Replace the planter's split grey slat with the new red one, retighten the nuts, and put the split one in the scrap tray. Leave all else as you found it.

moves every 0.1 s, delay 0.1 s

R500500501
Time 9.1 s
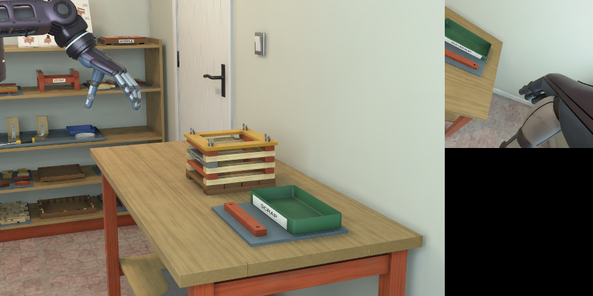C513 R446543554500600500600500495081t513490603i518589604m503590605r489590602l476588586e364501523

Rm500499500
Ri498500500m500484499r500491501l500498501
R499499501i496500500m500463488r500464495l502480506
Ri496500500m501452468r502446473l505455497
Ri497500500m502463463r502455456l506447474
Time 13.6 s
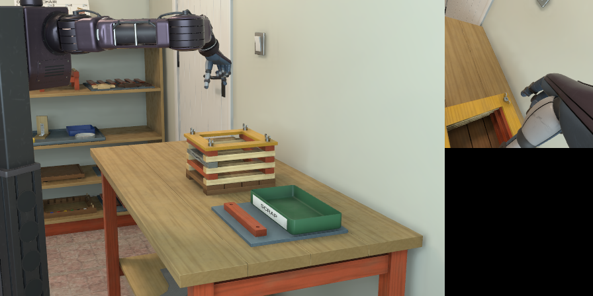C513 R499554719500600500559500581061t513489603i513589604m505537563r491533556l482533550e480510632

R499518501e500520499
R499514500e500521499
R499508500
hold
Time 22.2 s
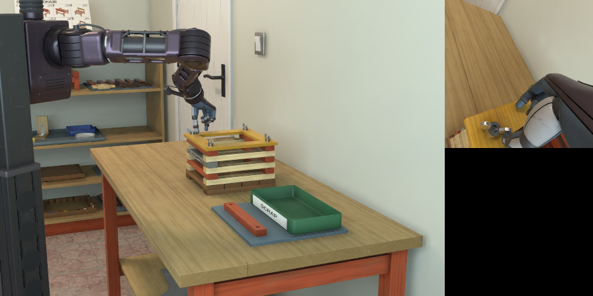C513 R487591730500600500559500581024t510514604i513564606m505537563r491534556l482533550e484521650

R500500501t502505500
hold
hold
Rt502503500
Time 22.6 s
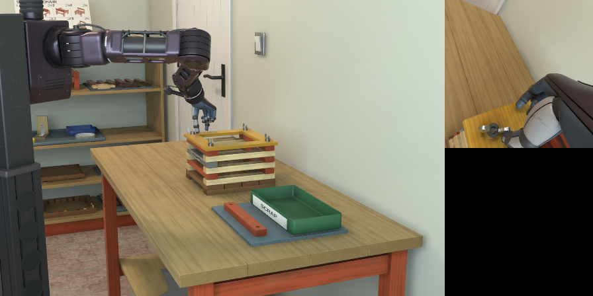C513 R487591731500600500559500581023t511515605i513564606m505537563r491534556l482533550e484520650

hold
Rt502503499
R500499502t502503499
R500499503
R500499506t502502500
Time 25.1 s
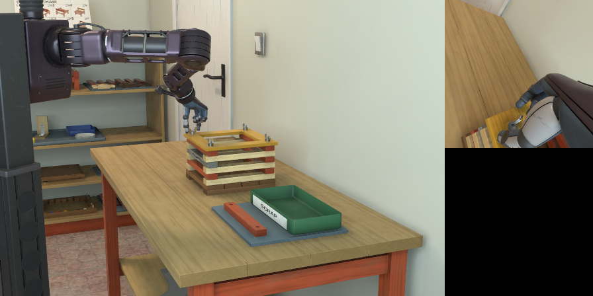C513 R480591730500600500559500581026t516512605i513564606m505537563r491534556l482533550e484521651

R509499496t495499500
R510499499
R510499501t494501500
R509499504t495502499
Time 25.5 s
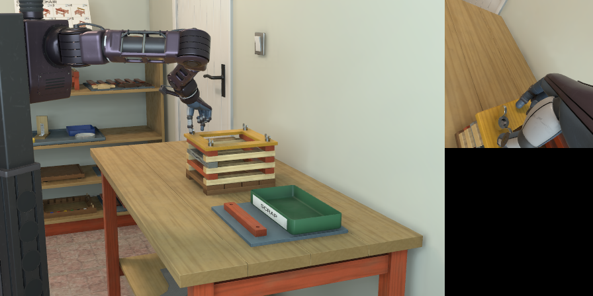C513 R484591729500600500559500581028t514510605i513564606m505537563r491534556l482533550e484521648

R508500506t495504499
R506499508t497505499
R504499509t498506500
R502499510t500507500
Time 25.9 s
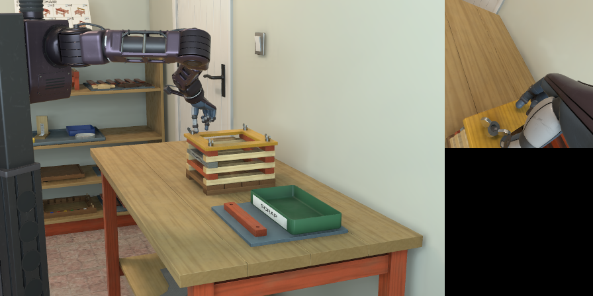C513 R487591730500600500559500581028t510510604i513564606m505537563r491534556l482533550e484520650

R500500510
R498500508t502507500
R497500506t502507499
Rt503507499
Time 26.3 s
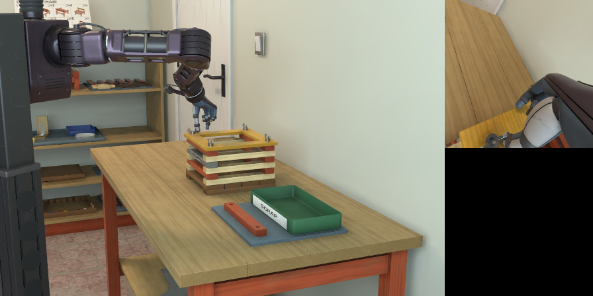C513 R487591734500600500559500581025t509513604i513564606m505537563r491534556l482533550e484520653

Rt504506499
hold
Rt504503500
Rt504502500
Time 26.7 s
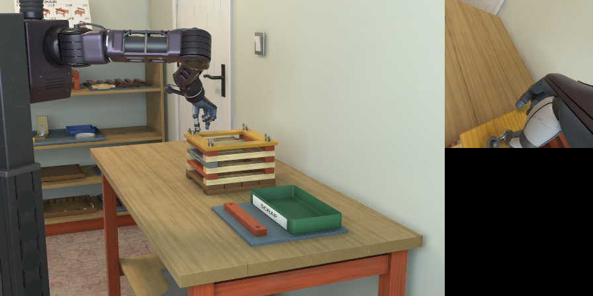C513 R487591734500600500559500581021t511516604i513564606m505537563r491534556l482533550e484520653

R499499501
Rt504501501
Rt504500501
hold
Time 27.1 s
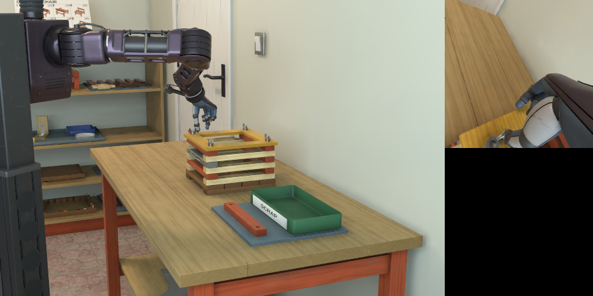C513 R487591734500600500559500581022t512516604i513564606m505537563r491534556l482533550e484520653

hold
Rt503500500
hold
R498500502t503499500
R497500503
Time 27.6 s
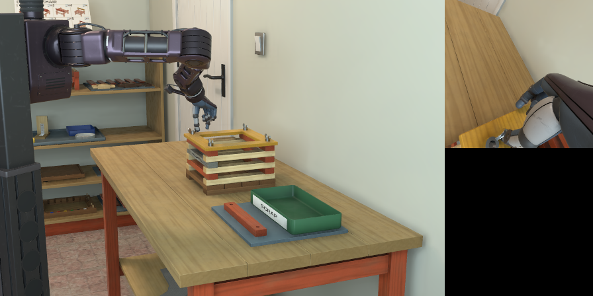C513 R487590734500600500559500581022t513515605i513564606m505537563r491534556l482533550e484520653

R496500505
R494499506
R492499506
R490499506
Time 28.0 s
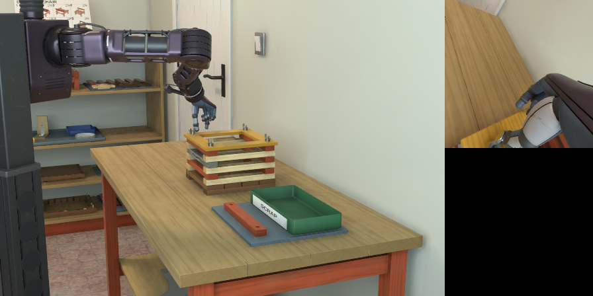C513 R487591735500600500559500581024t512514605i513564606m505537563r491534556l482533550e484520655

R488499504t504500500
R487499502
R488500499500500500500
R488500496t504498500
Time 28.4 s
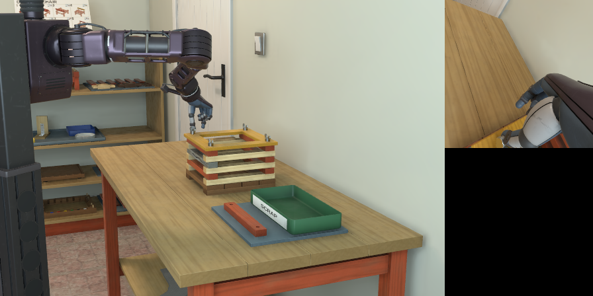C513 R483590737500600500559500581022t512516604i513564606m505537563r491534556l482533550e484521657

R490500493t503497500
R492500491t502496500
R494500490t500495500
R496500489
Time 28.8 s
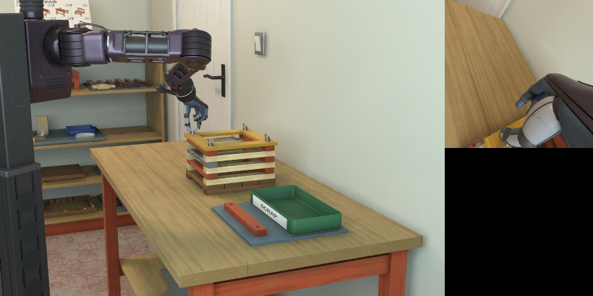C513 R480590735500600500559500581021t516517604i513564606m505537563r491534556l482533550e484521655

R499499489t498495500e500497491
R501499489t497495500e500496489
R504499491t496496500
R506500492
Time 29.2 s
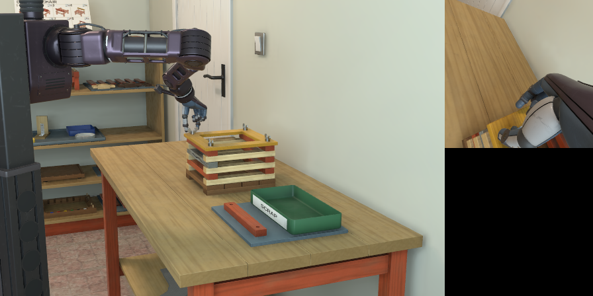C513 R479590731500600500559500581024t516514604i513564606m505537563r491534556l482533550e484521652

R508499494t495498501
R509499495
R510499498t495500500
R510500501t495501500
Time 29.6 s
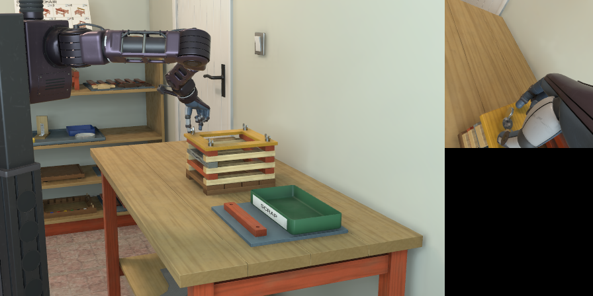C513 R482590729500600500559500581027t515511605i513564606m505537563r491534556l482533550e484521649

R509500504t495502499
R508499506t495503499
R507499508t496505499
R505499510
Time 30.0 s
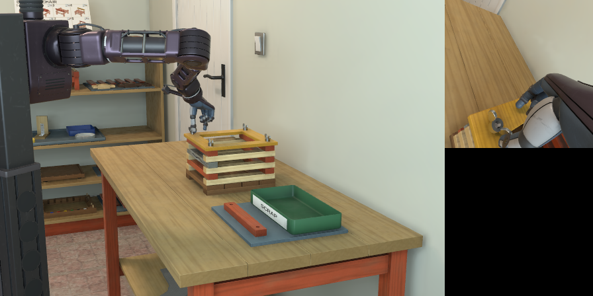C513 R486590729500600500559500581029t511509605i513564606m505537563r491534556l482533550e484520649

R502499511t499507500
R500499511t501507500
R497499511t502507500
R495500510t503507500
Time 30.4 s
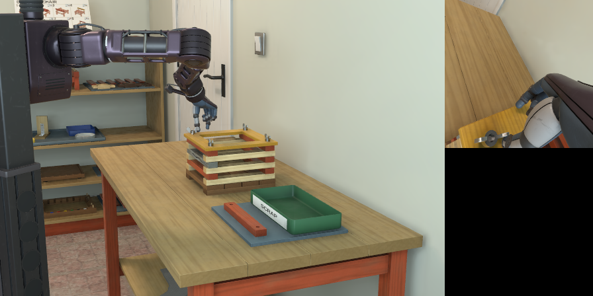C513 R488590733500600500559500581026t508512604i513564606m505537563r491534556l482533550e484520652

R493500509t504506500
R491500507
R489499505t505504500
R488499503
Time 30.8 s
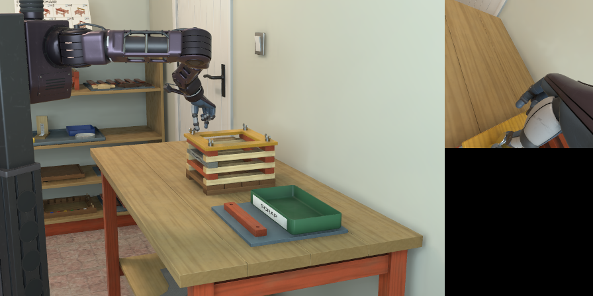C513 R486590736500600500559500581022t509516604i513564606m505537563r491534556l482533550e484520656

R487499501t506501500
R487500498t506499500
R488500495t506497500
R490500492t505495500
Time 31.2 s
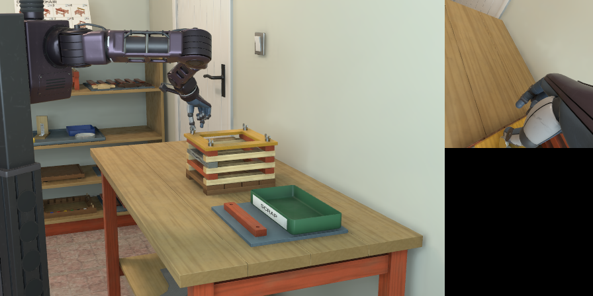C513 R482590737500600500559500581018t512520604i513564606m505537563r491534556l482533550e484521657

R492500491t503493500
R495500490t501492500
R497500489t499492501
R500500489t498493501
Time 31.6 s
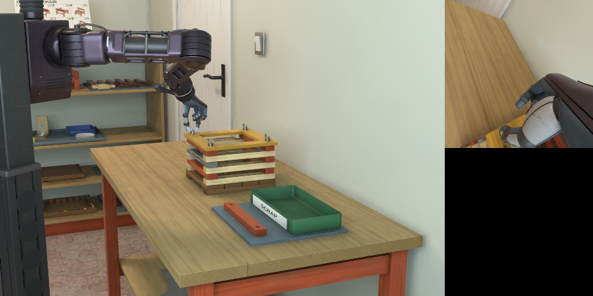C513 R479590734500600500559500581020t517518604i513564606m505537563r491534556l482533550e484521654

R502500489t497493501
R505500490t496495500
R506499492t495496500
R508499495t495498500
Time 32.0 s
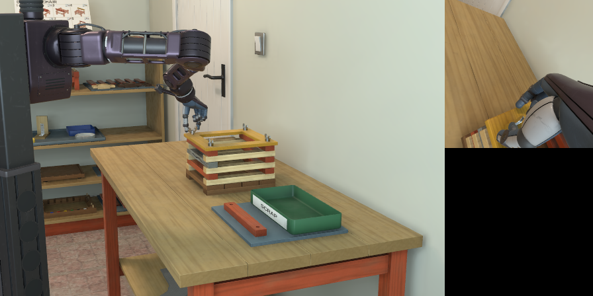C513 R480590730500600500559500581026t517512605i513564606m505537563r491534556l482533550e484521650

R509499497t494499500
R510499499t494500500
R510499502t494502500
R509499504t495503499
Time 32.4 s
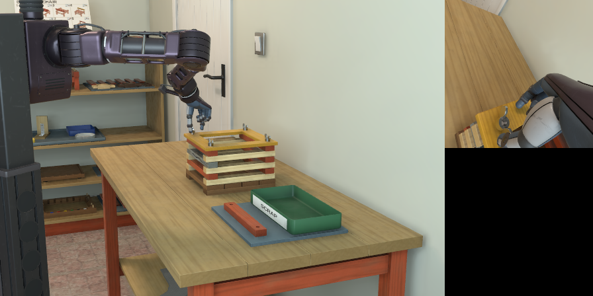C513 R483590729500600500559500581028t514509605i513564606m505537563r491534556l482533550e484521648

R508500507t496505499
R506500508t498506499
R504500510
R501499511t500506500
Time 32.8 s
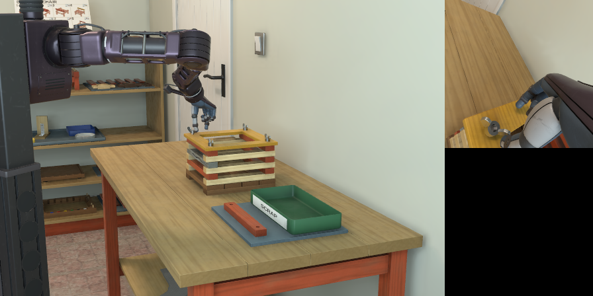C513 R487590730500600500559500581028t510510604i513564606m505537563r491534556l482533550e484521649

R499499511t501507500
R497499511t502507500
R494500510t503507500
R492500509t504506500
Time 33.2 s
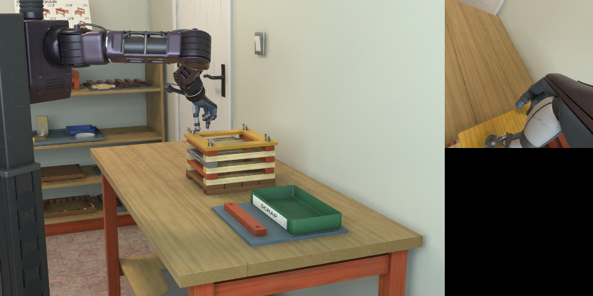C513 R487590734500600500559500581025t509513604i513564606m505537563r491534556l482533550e484521653

R490499507
R489499505t505503500
R488499502
R487499500t506500500
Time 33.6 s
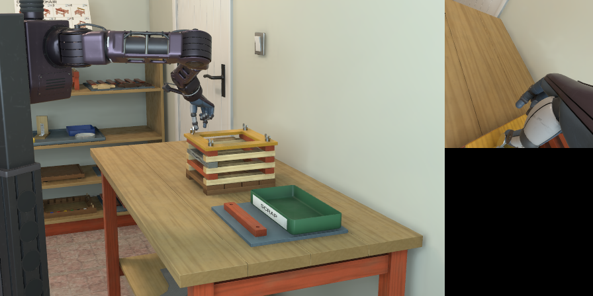C513 R485590737500600500559500581020t510518604i513564606m505537563r491534556l482533550e484521656

R487500497t506498500
R488500494t505496500
R491500492t504494501
R493500490t502493501
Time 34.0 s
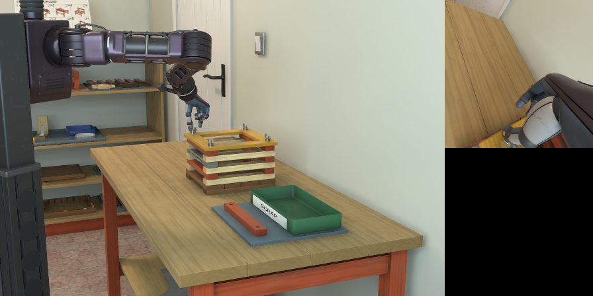C513 R481590736500600500559500581018t514520604i513564606m505537563r491534556l482533550e484522656

R495500489t501493501
R497500488t499493500
R500500489t498493500
R503500490t496494500
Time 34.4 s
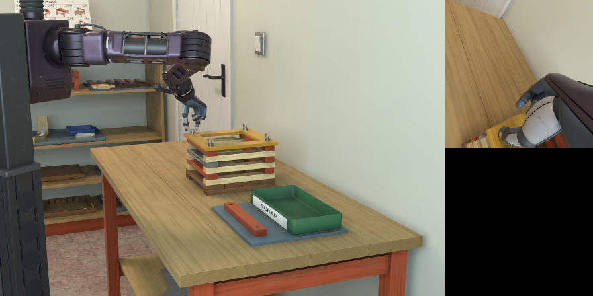C513 R479590733500600500559500581022t517516604i513564606m505537563r491534556l482533550e484522653

R506500492t496495500
R507499493t495497500
R509499495t495498500
R509499497t494500500
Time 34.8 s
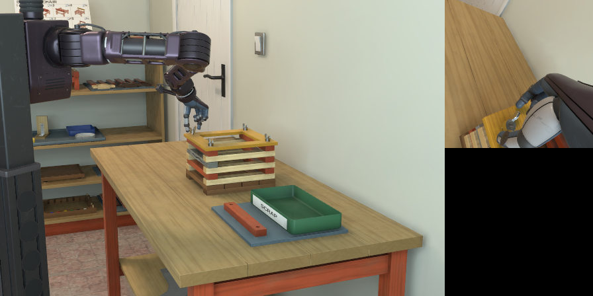C513 R481590729500600500559500581027t516511604i513564606m505537563r491534556l482533550e484522649

R509499500
R507499502t495502500
R506500503t496503500
R503500503t501503500
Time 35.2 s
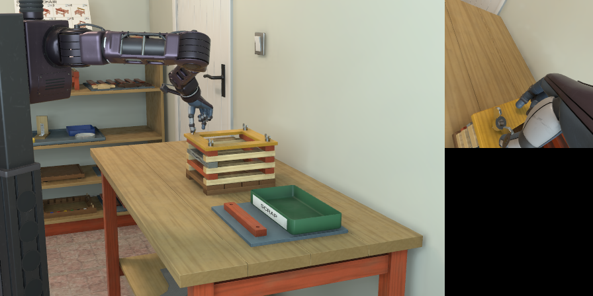C513 R485590729500600500559500581027t511510605i513564606m505537563r491534556l482533550e484522647

hold
Rt503502500
hold
Rt501501500
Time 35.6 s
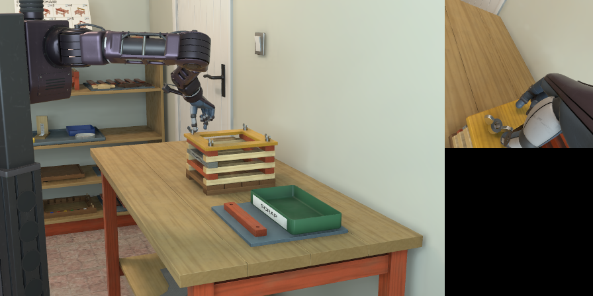C513 R486590729500600500559500581025t512513605i513564606m505537563r491534556l482533550e484522648

hold
Re501496501
hold
R497499499
